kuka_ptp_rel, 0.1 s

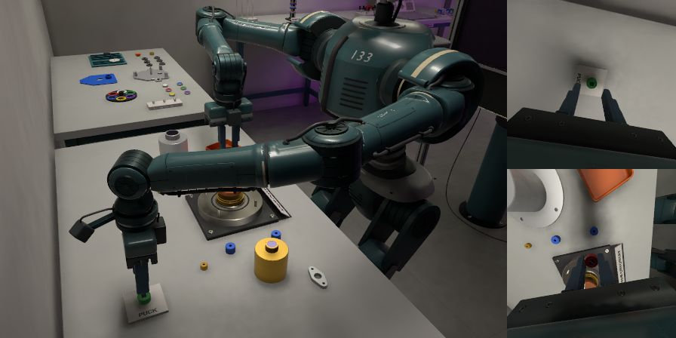R joints 99 40 -100 124 -87 82 -7, 355 -117 115, 1 1 -100, -100 -1 -1, 23. L joints 87 18 -96 43 -88 80 22, 642 199 67, 6 0 -100, -5 -100 0, 40. Torso joints 401. Base. Camera 676 739 593, -36 -78 -51, -91 40 2

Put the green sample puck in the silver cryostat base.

R: PTP_REL {A1 0.75, A2 5.04, A3 -1.40, A4 2.76, A5 -0.61, A6 -0.28, A7 -2.30}
R: GRIP(0.0)
L: PTP_REL {A1 0.29, A2 0.11, A3 0.06, A4 0.19, A5 0.07, A6 0.28, A7 0.06}
SET_torso({t1 -3.1})
